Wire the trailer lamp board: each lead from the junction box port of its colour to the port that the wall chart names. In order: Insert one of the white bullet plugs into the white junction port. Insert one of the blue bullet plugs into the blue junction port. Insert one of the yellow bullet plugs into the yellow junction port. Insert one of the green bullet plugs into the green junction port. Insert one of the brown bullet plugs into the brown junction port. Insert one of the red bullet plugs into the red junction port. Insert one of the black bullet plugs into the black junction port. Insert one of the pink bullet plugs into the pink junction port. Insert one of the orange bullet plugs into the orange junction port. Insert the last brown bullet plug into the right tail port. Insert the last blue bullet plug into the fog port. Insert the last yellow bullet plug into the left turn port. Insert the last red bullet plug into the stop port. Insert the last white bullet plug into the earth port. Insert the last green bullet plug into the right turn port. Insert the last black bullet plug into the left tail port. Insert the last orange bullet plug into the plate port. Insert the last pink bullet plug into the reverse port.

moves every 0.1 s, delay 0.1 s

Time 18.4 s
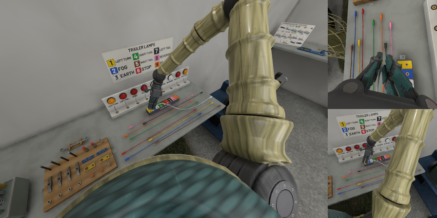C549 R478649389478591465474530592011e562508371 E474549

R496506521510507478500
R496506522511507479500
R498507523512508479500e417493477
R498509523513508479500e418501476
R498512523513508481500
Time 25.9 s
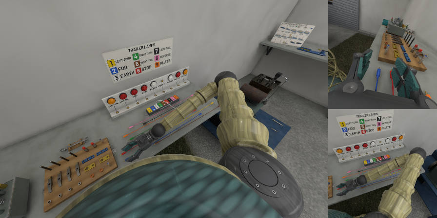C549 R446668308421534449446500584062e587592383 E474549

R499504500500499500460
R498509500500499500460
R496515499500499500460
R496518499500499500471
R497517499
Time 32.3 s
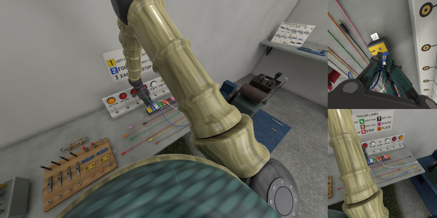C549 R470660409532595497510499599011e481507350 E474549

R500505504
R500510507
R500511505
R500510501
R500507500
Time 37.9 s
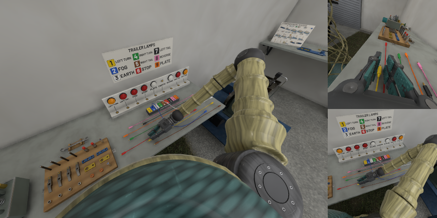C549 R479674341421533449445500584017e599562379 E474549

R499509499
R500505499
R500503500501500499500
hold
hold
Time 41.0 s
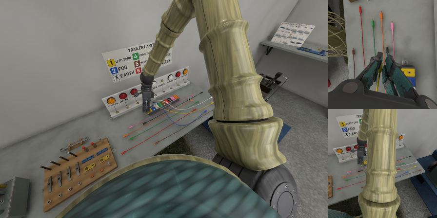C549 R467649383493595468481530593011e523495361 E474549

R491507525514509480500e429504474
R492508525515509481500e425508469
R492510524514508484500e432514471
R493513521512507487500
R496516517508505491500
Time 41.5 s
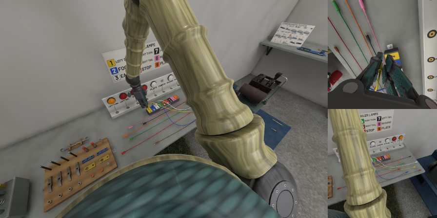C549 R463653397524597491505508600011e488498348 E474549

R498516513505502495500
R499514508
R500509504501500500500
R500504502
hold
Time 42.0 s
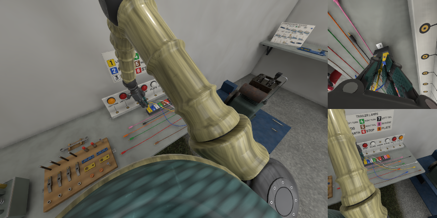C549 R462659404532595497510499599011e475507345 E474549

hold
hold
hold
hold
hold
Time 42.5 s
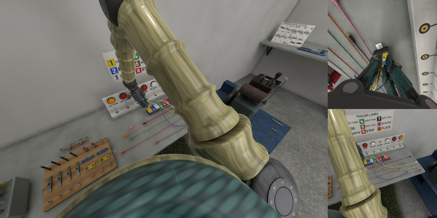C549 R462660404532595497510499599011e475507346 E474549

R500501500
hold
R501500500
hold
hold
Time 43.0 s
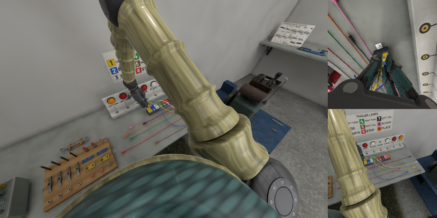C549 R462660404532595497510499599011e475507346 E474549

R500505503
R501511506
R501512505
R500510502
R500508500
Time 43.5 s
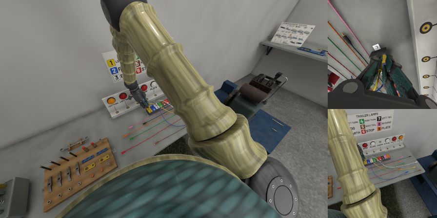C549 R462664406532595497510500599011e475510347 E474549

R499507500
R499509500
R499511500e500507505
R499511500e500507505
R500513499e499508505
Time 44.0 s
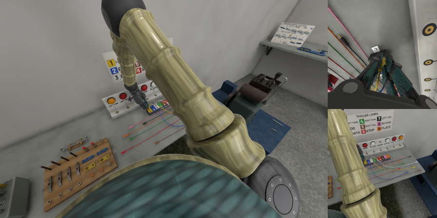C549 R462667406533594497511499599011e473514349 E474549

R500512500
R500511500
hold
R501511500
hold
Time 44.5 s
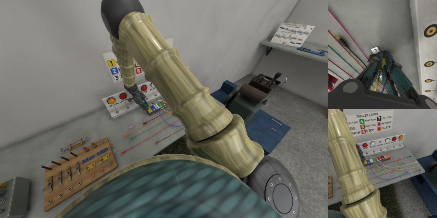C549 R462669407534594497511499599011e472516350 E474549

hold
hold
R500505500
R500501500500500502511
hold
R501500500
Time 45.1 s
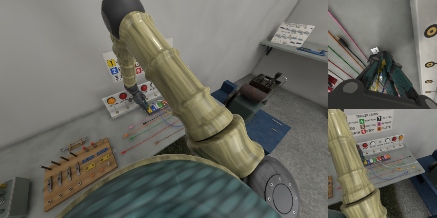C549 R462669406533594497511499599014e473515349 E474549

hold
R500498500
R499495500
R499489500
R500479499500498500500
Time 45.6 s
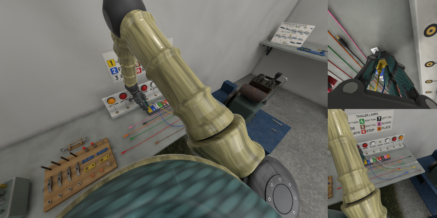C549 R462669406532595497511499599022e473514349 E474549

R501472497500495499500e507479490
R501466496499490498500
R502464494497485497500
R502464491497479495500
R504466490496475494500
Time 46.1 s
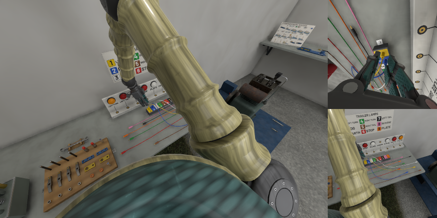C549 R462653404535594501496501600022e477502343 E474549

R508471491495474493500e508478485
R513478495495474492500
R521486501494475491500
R526493504492476489500
R531498507491477488500e506501506
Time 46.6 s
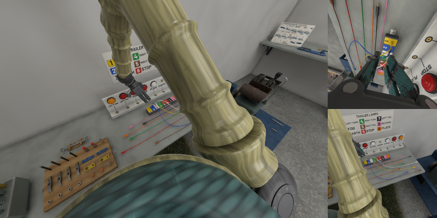C549 R467639401543590511454511588022e479491334 E474549

R534501510491477487500e505503508
R536503511491477486500e503505508
R536503510490478486500e502506508
R535502510489479486500e502506508
R536501510489480485500e502506509
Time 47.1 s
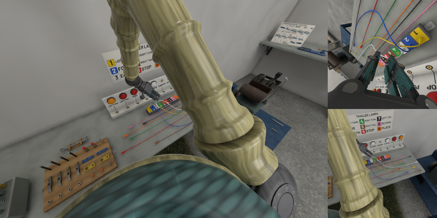C549 R487639406558579519426542553022e483492338 E474549

R536502510488480485500
R536502511487480485540
R536503511487481485500
R536505509486481485500e503511511
R535507508485482485500e505512514
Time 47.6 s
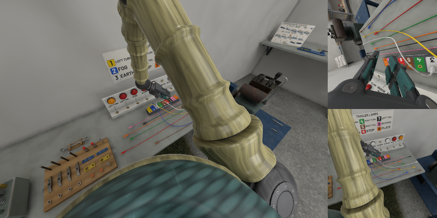C549 R508640412570566526430570510038e484497344 E474549

R536508509485483485500e503513514
R536510508484483485500e502515514
R535511507483484485500e502516514
R535511507483484485500e502517514
R536510508483485485500e502517514
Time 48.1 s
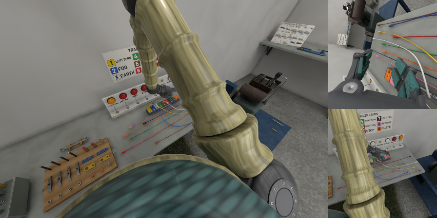C549 R528645417578554532456583466062e487504352 E474549

R535511507482485485500e502518514
R535510508482485485500e503518514
R536511508482486485500
R536511508481486485500
R536511508481486485500
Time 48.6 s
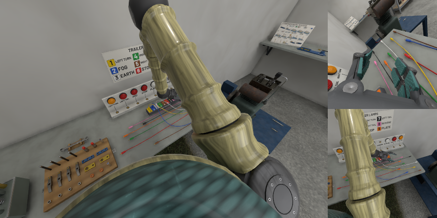C549 R548651421582544537493572431062e489514360 E474549

R536511507481486486500e504521513
R534512507481486486500e506521514
R531513507481487485500
R525516507481486486500
R519519506481486487500
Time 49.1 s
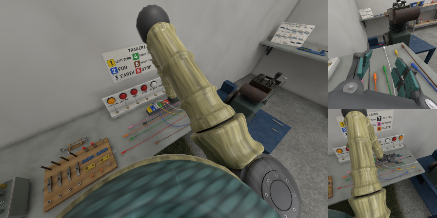C549 R567658426583535544530538413062e490526367 E474549

R513519504483487489500
R507517503486488491500e496521505
R504512502490492493500e498514504
R502508501493495496500
hold
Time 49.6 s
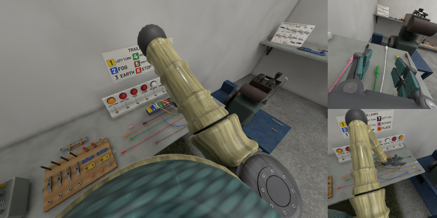C549 R574667428579533551553504416062e488538371 E474549

R500501499
R500500499500500500500
hold
hold
R501503502500500500460
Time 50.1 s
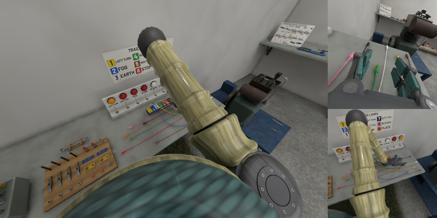C549 R574668428578534552555500417062e488540371 E474549

R503507503500500500460
R505514505500500500460
R507519507500500500473
R506518505
R503515502
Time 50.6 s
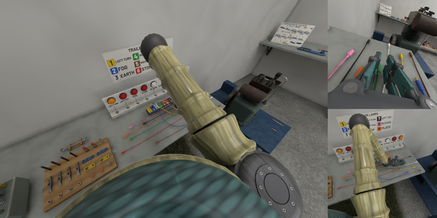C549 R577675431578534552555500417017e490546373 E474549

R500509501
R500509500
R500509500500500501500
R500509501
hold
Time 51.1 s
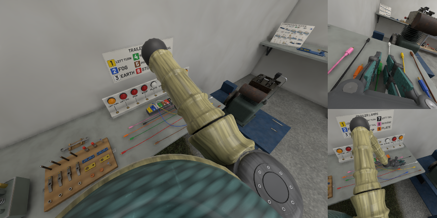C549 R577677432579532552555499416017e490550375 E474549

hold
hold
R499505500
R498501499500500503483
R497501498
R498501498
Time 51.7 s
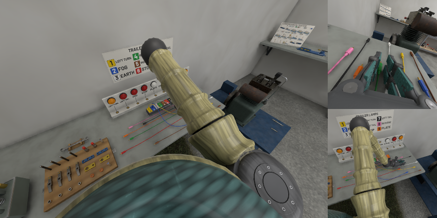C549 R577676432579532552555499416017e489549374 E474549

hold
R499501500
R498497499e503494500
R495492498e502489498
R489484498498501500500
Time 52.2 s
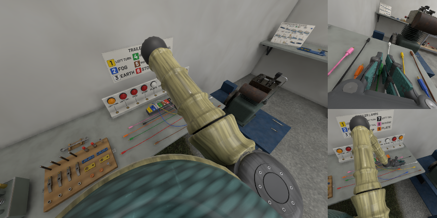C549 R576676431579534552555500416011e490548374 E474549

R481477497495501500500
R469473496490502502500e496459485
R458471496486503503500e503449483
R451470498483503505500e515443484
R448471499480502508500e531442488
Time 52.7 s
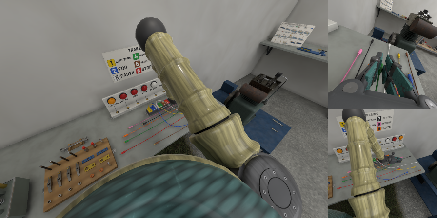C549 R563664429579542544553490416011e488529367 E474549

R448473499478500511500e548443492
R451476499477499514500e562452498
R455481499478498516500e569465503
R458487499478496517500e572479508
R461494500479495518500e571493511
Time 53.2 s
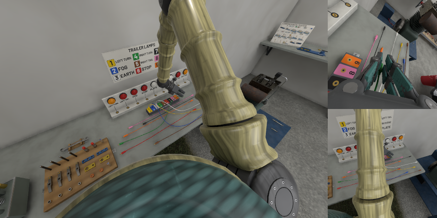C549 R536651428566572522558469425011e514503364 E474549

R463499500480494519500e568505514
R465502499481493520500e566513515
R467503499482492521500
R468503499484492521500
R468504499485491522500
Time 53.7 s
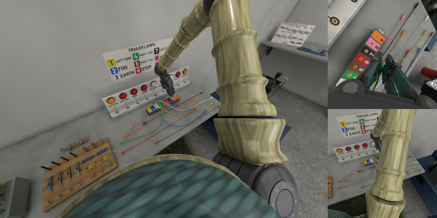C549 R515650428535594498578469446011e548506371 E474549

R468506498485490522500
R469507498487490522500
R472510498489491519500
R475513497492492515500
R480515497495495511500
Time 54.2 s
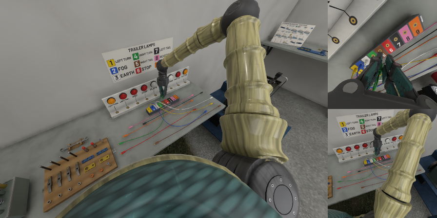C549 R498653427501597477594491467011e568524378 E474549

R486516497497498506500
R492513498499499503500
R495508499
R497504499
hold
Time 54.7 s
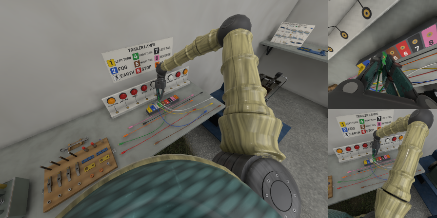C549 R491660426492595471596500473011e569533381 E474549

hold
hold
hold
hold
hold
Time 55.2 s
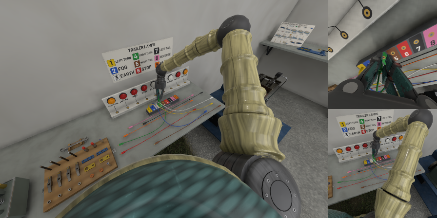C549 R491660426492595472596500472011e569533382 E474549

hold
hold
hold
hold
R503508498
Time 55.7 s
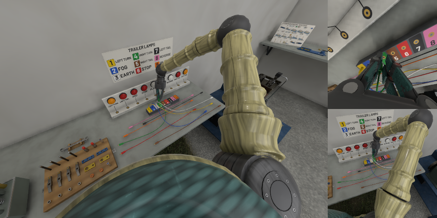C549 R491660426492595472596500472011e569533381 E474549

R505515497499500500500
R504515497
R501510499
R500508499
R499507500e501507502
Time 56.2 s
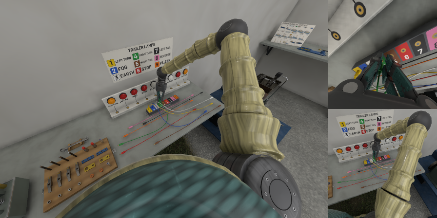C549 R493666425492595470596500472011e569536382 E474549

R500508500
R501510500
R501511500
R500512500
R500511500
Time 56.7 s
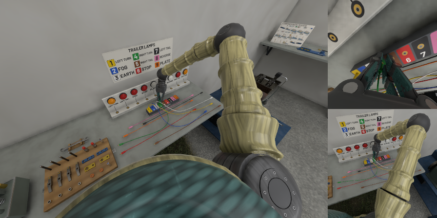C549 R492669426491595470596500473011e569540384 E474549

R501511500
R501511499
R501511499
hold
hold
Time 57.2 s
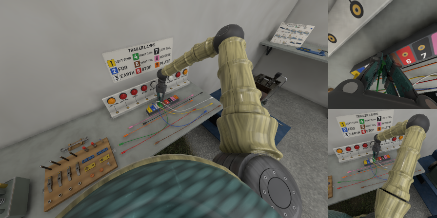C549 R492670426491595470596500473011e569540385 E474549

R500506499
R500502499501500500511
R500501499
hold
R501501499
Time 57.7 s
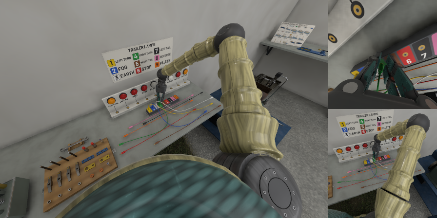C549 R492670426491595470596500473018e569539384 E474549

R501500499
R501496500
R501490500
R502481500501501498500
R507474499502502496500
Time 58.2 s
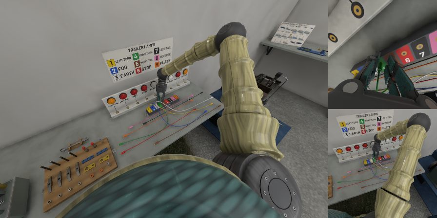C549 R493668425491595471596500473022e570538383 E474549

R516470499505503493500
R527471500507505489500
R537474500510507484500
R544478500513509481500e484453480
R546481499515509479500e475454479
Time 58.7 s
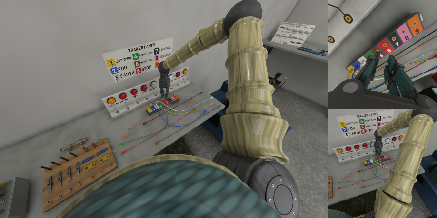C549 R505654426505598482593488464022e569519376 E474549

R546484499515508478540e464456480
R546488498515507479500
R548493497516506479500
R550499495516506479500
R552503493516505479500e437490490
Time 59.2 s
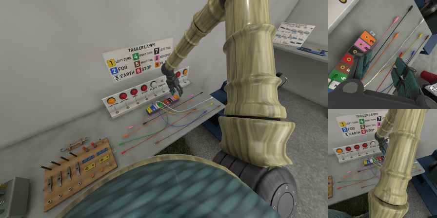C549 R531646425541591506577469444062e551498366 E474549

R553506493516504481500e438500494
R554508493516504483500e439510498
R555509492515503484500e444519502
R555509492515502485500e451526506
R556509493515501487500e462530510
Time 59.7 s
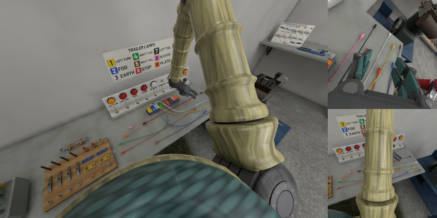C549 R560649421569568525560465428062e521499363 E474549

R557509493515500489500e476533514
R558509493514500491500e492533517
R558508494514500493500e507532520
R558508494514499494500e520530522
R558509494513498496500e531528522
